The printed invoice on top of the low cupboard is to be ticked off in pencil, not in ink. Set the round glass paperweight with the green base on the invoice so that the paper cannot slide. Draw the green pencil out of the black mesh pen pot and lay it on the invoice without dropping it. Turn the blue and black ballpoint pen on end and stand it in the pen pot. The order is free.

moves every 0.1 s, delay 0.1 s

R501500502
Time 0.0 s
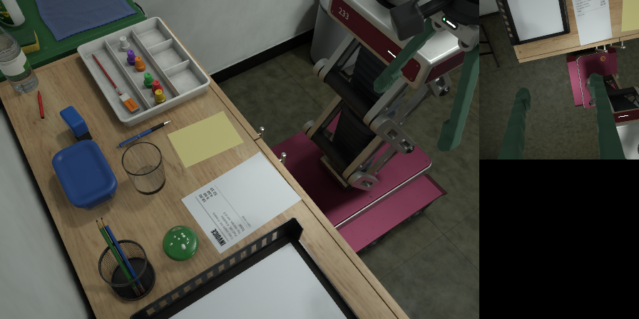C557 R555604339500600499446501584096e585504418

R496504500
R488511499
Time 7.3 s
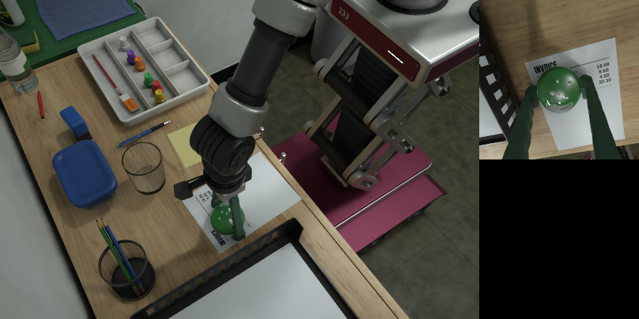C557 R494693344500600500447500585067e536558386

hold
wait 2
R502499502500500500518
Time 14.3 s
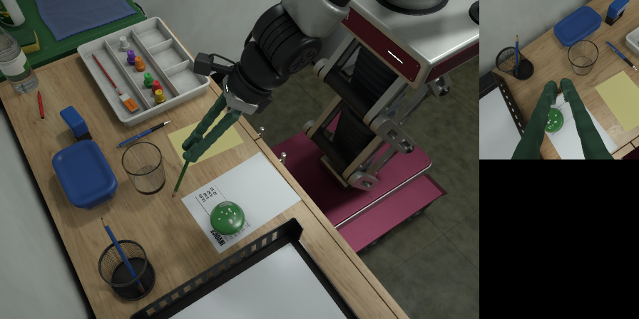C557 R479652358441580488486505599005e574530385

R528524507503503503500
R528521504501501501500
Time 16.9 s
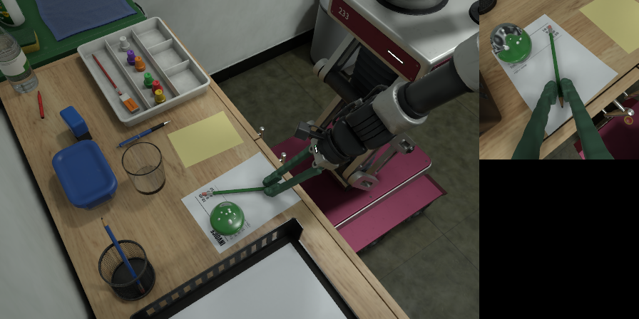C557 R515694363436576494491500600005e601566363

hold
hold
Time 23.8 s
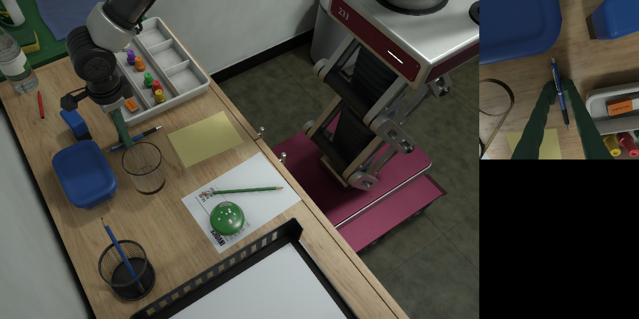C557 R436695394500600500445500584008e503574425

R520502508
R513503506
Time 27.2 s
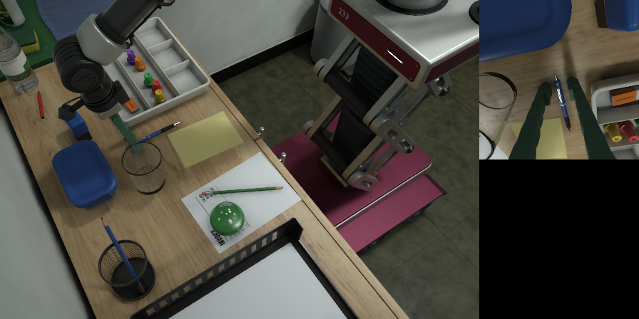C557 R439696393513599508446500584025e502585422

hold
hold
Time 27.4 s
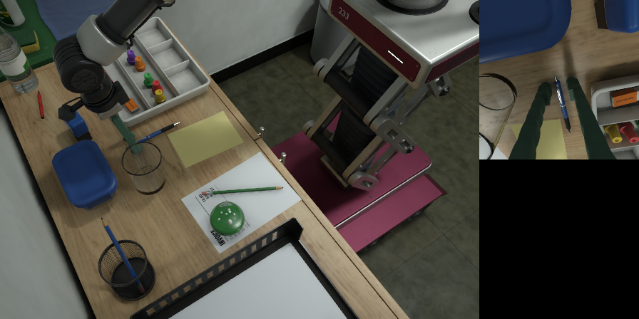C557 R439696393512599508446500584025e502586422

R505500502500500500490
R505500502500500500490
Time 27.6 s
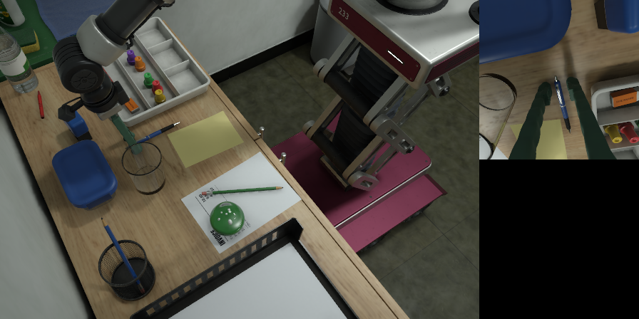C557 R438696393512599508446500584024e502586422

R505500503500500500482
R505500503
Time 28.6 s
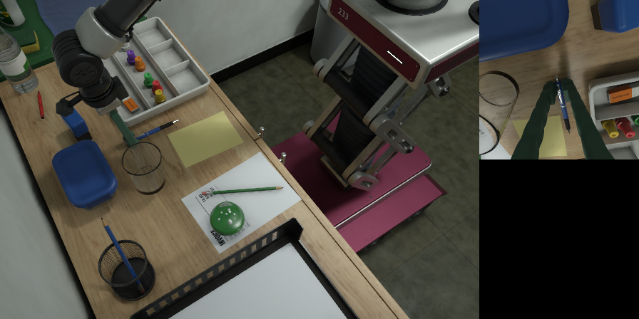C557 R438692393511599507446500584008e503580423

R504448487496500507500
R507453477494500511500
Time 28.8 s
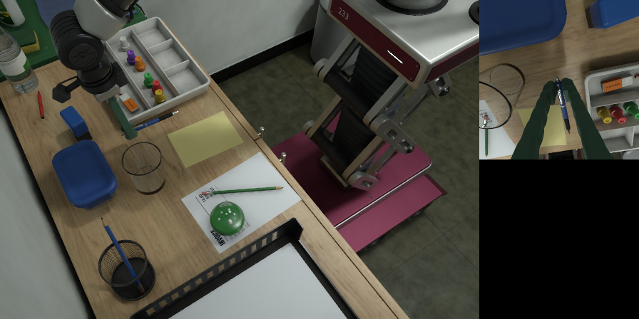C557 R439681392508600505446500584008e505569424

R510460468492499514500
R511469462491499516500
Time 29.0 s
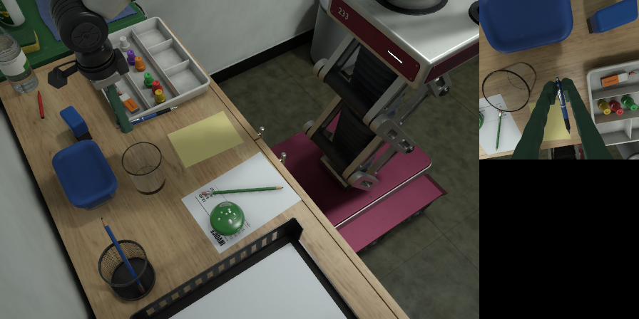C557 R440670387500600501446499584008e509556423

R510473459490500517500
R510474458490500517500
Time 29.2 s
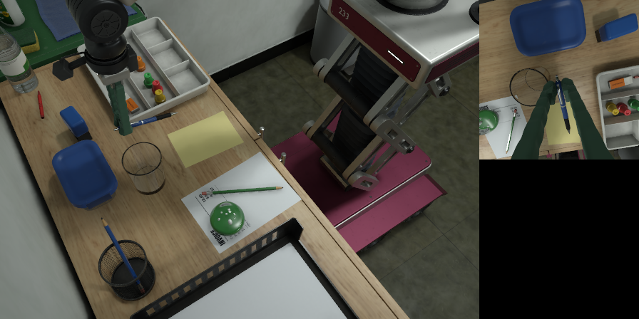C557 R442664379488599494446499584008e515547422

R509475459491499516500
R507476457491499517500
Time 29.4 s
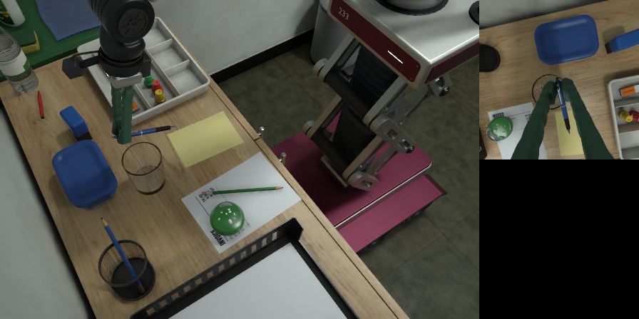C557 R444658370476596487446498584008e522539419

R504479456490500517500
R502480453490500517500
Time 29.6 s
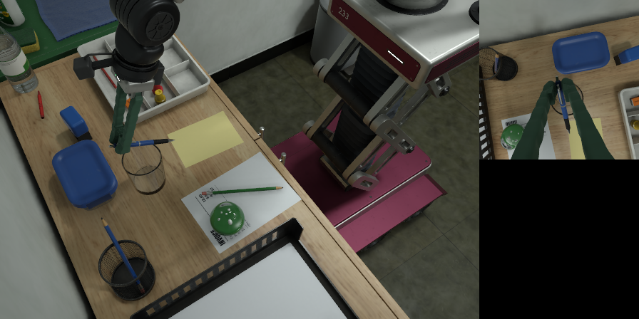C557 R445653361464591480446497584008e528535415

R499481451490500517500
R497482451491500517500
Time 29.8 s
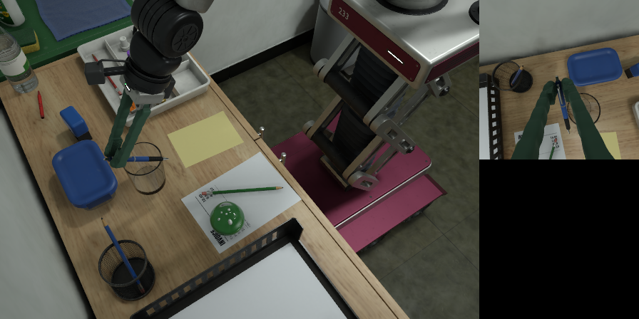C557 R445649350453584473446497584008e534533408

R494484449491500518500
R493486448491499518500
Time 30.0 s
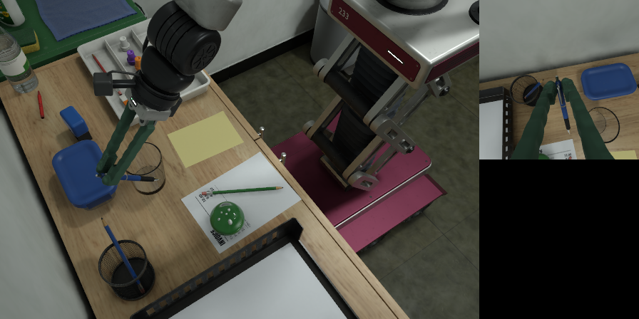C557 R445645339444576467446497584008e541535400

R492486447490499518500
R491486449490500517500
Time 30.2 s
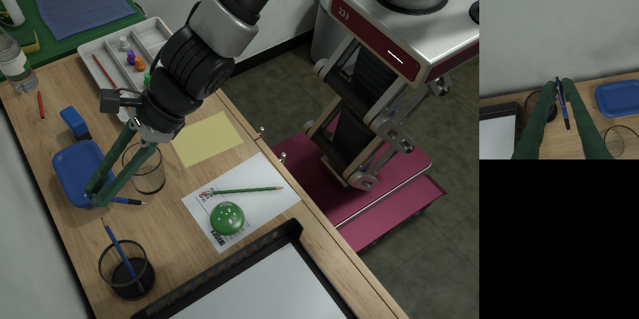C557 R443642328435566462446496584008e547540390

R493489456492500515500
R495493465494500513500
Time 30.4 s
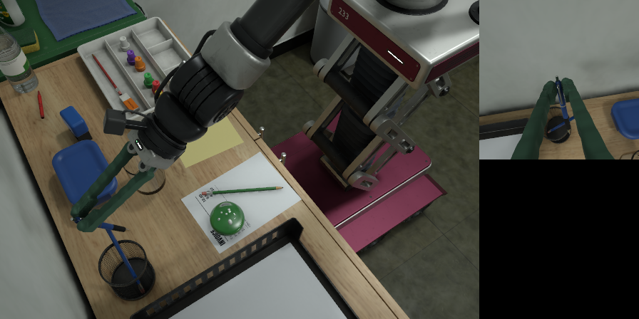C557 R442639319430557458446496584008e553548381

R498502480496500508500
R500509494498500504500
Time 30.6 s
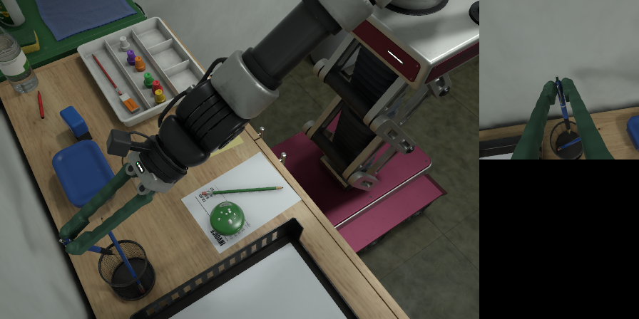C557 R440637308424546454446495584008e558555374

R500508501
hold
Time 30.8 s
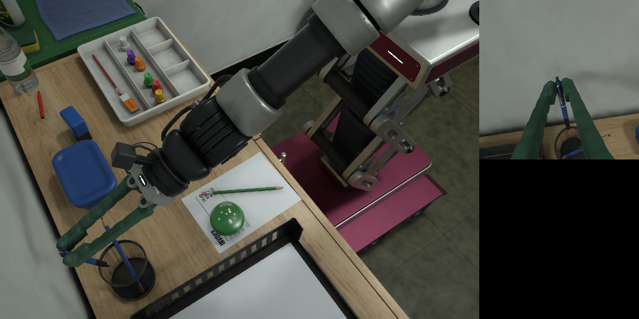C557 R440639306422543454446494584008e559560372

hold
hold
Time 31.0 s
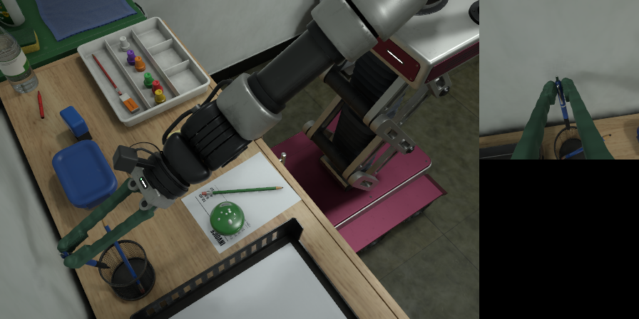C557 R440640306422542453446494584008e559561371

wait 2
R502499502
hold
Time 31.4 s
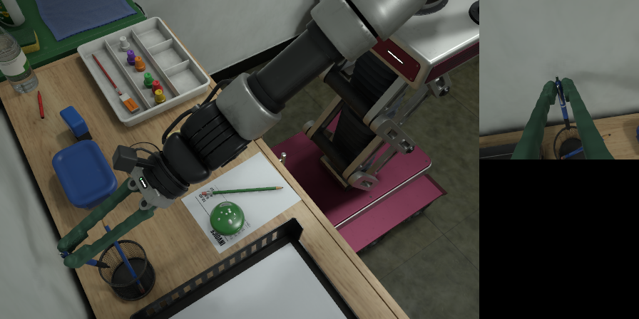C557 R440640306422542454447494584008e559561371

hold
hold
R501508502
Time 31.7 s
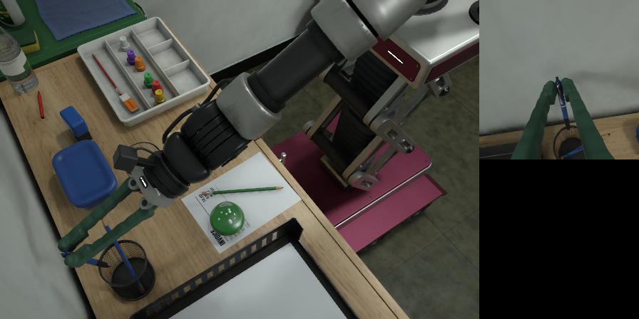C557 R440640306422542454447494584008e559561371

R502518502
R503527502
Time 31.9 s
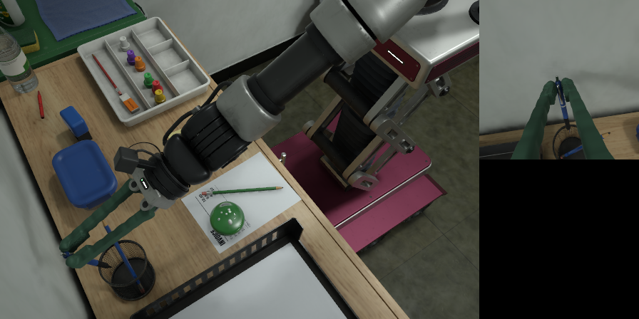C557 R440643306422543454447494584008e559562371

R503530502
R504529504
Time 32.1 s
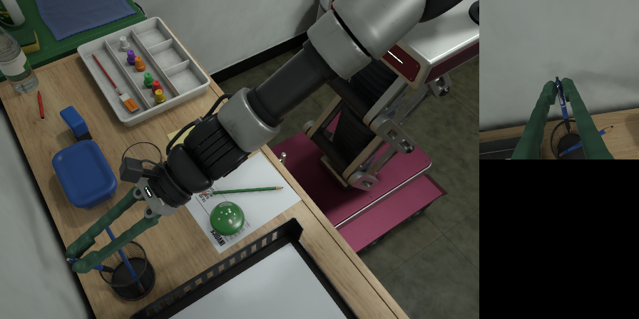C557 R440649307422543454447494584008e558566370

R505527505
R506525506
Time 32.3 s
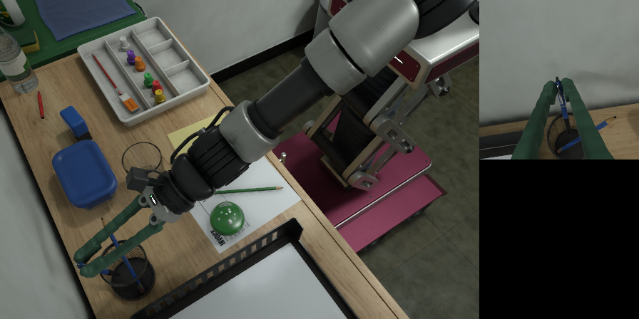C557 R440654307422542454447494584008e558571368

R507522506
R506517505
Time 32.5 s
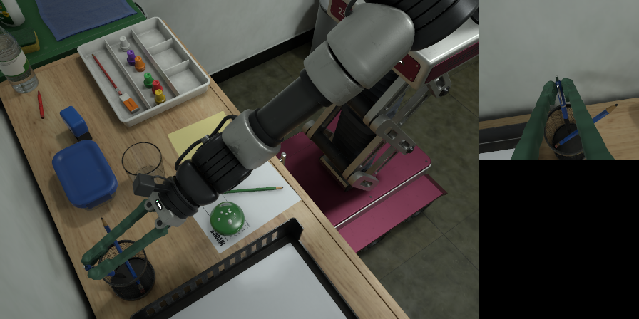C557 R442661308422543454447494584008e558575368

R504511504e493528498
R503505502e492524499
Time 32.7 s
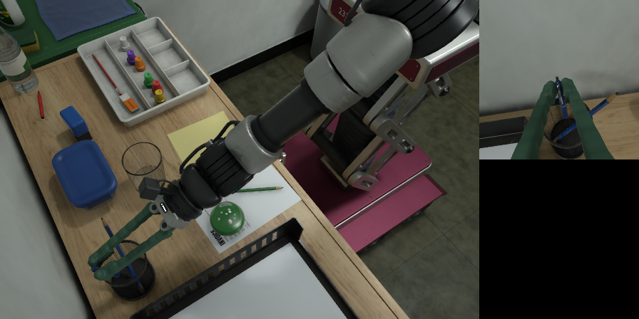C557 R442665309422542454447494584008e558578367

Re491518501
hold
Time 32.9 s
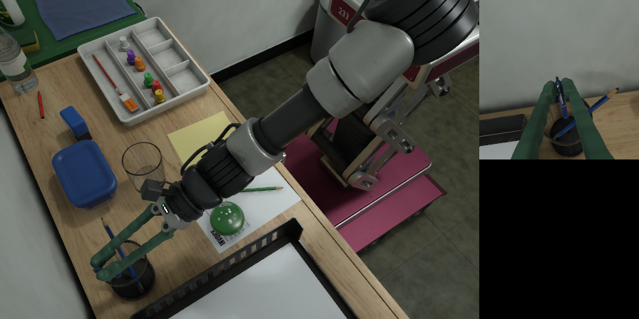C557 R443666309422542453446494584008e559580366

hold
R501499502
R501501502
R501502501
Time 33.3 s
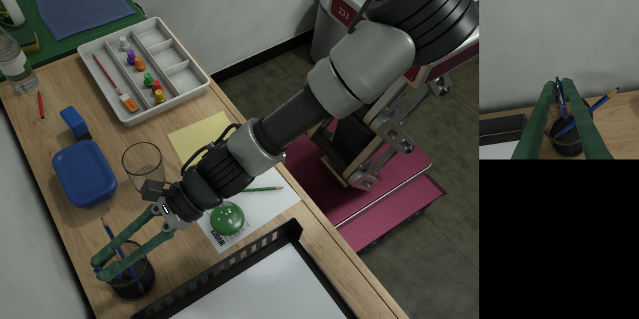C557 R443666309422542453446494584008e560580366

R502499502
R502499502
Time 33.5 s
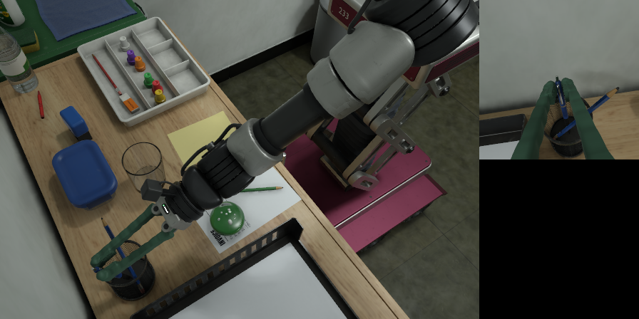C557 R443666309422542453446494584008e560580366

hold
hold
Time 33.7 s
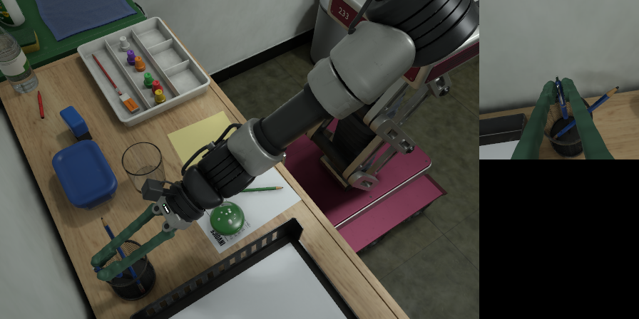C557 R443666309422542453446494584008e560580366

R501498501
hold
R501498501500500500522
hold
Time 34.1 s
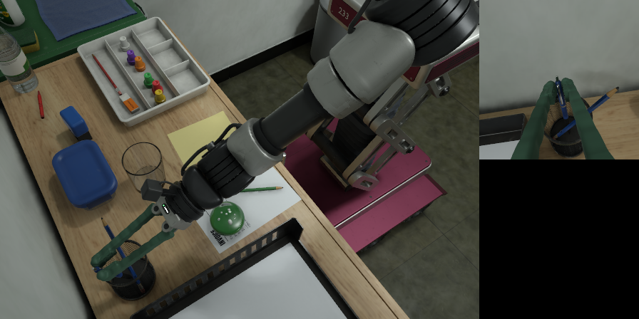C557 R443666309422543454446494584008e560580366

hold
R501499501
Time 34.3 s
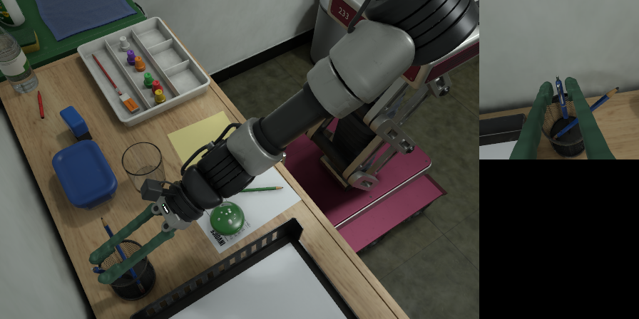C557 R443666309422543454446494584030e560580366

hold
R505494503
R510486506
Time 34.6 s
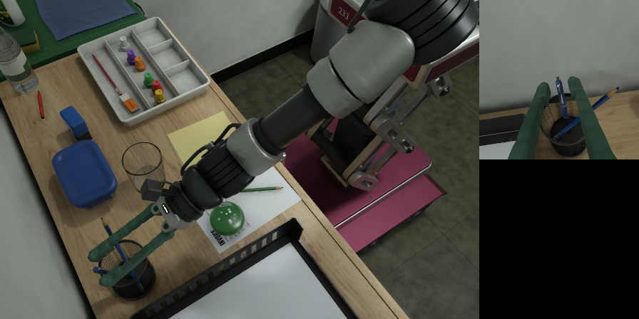C557 R443666309422543454446494584030e559580366

R514479508
R516474509500500500521
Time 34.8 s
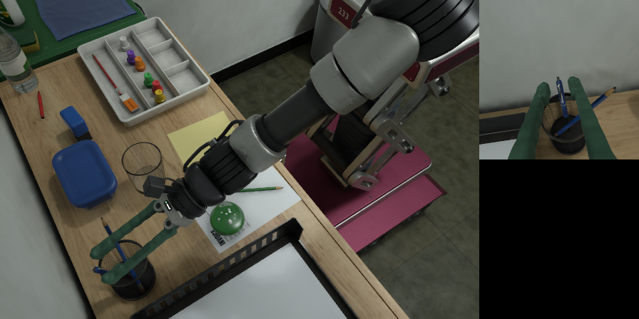C557 R445664310422543453446494584030e561576366

R519469510
R521463512500501500540
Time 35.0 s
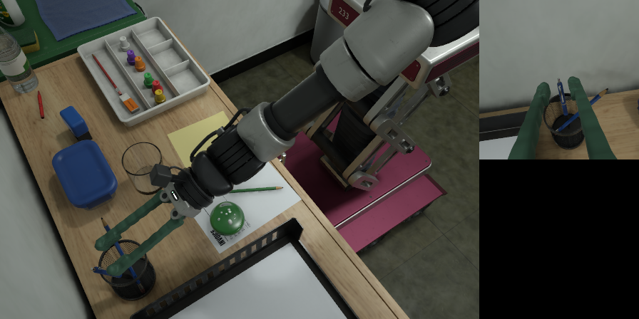C557 R448658312422543453446494584031e564570366

R521464512500501500534
R518470511500500500525
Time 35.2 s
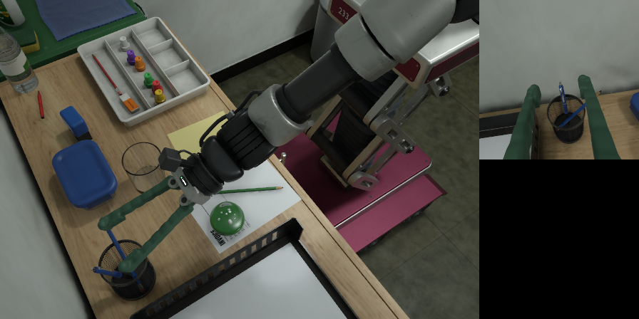C557 R452651315422543454447495584071e568562368

R514478508
R509484506
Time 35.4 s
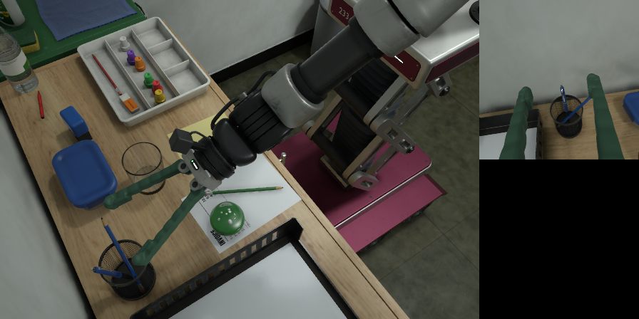C557 R456644317422543454447495584096e571555370

R506490503
hold
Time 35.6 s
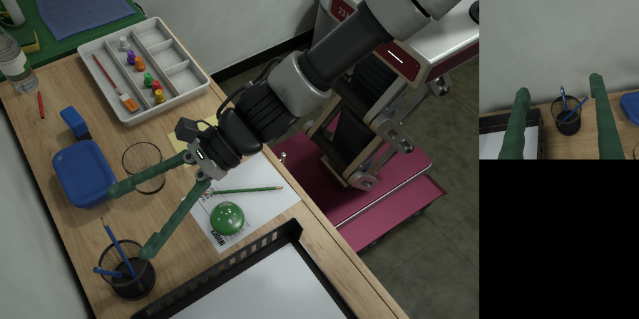C557 R458641318422543454447495584096e573551371

hold
hold
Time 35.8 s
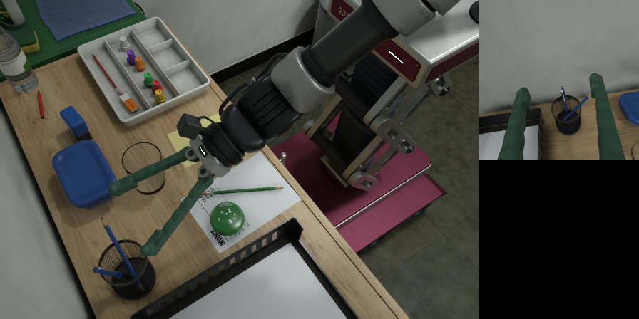C557 R458640319422543454447495584096e573550371

R502498501
hold
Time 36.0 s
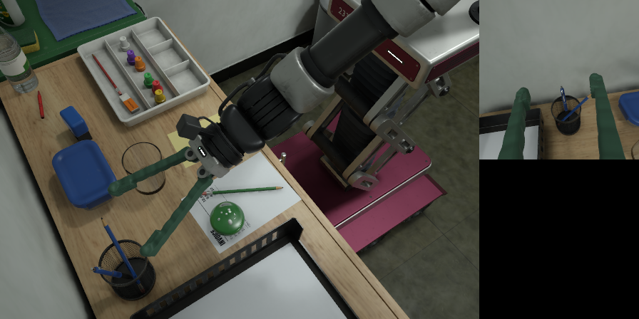C557 R458640318422543454447495584096e573550371

hold
hold
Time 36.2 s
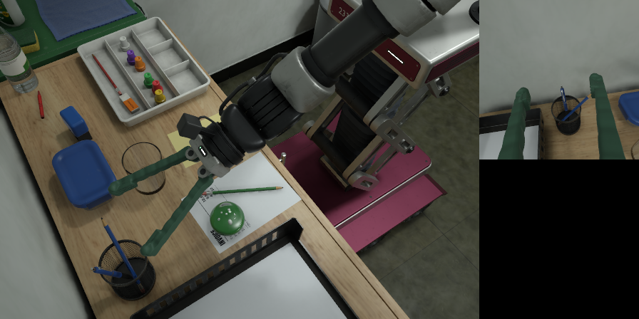C557 R458640319422543454447495584096e574550371

hold
hold
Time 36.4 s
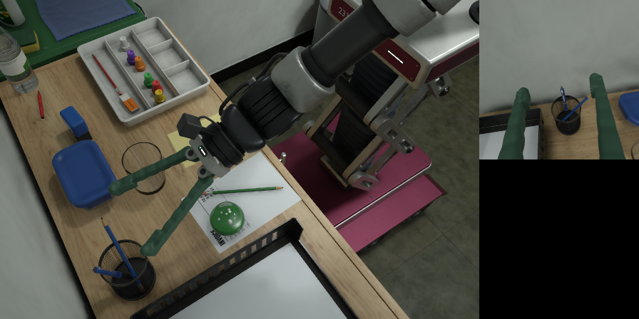C557 R458640319422543454447495584096e574550371

hold
hold
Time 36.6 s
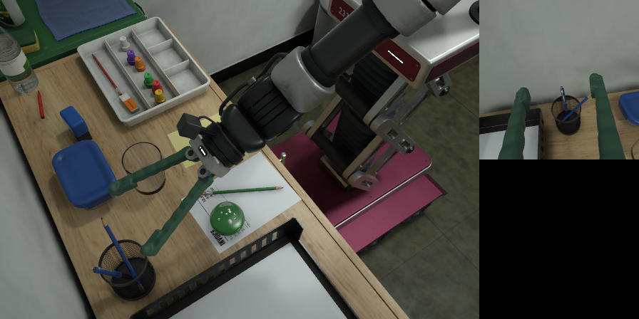C557 R458640319422543454447495584096e574550371

hold
hold
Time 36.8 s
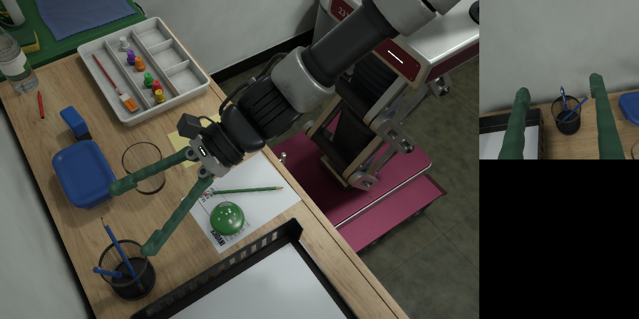C557 R458640319422543454447495584096e574550371

done
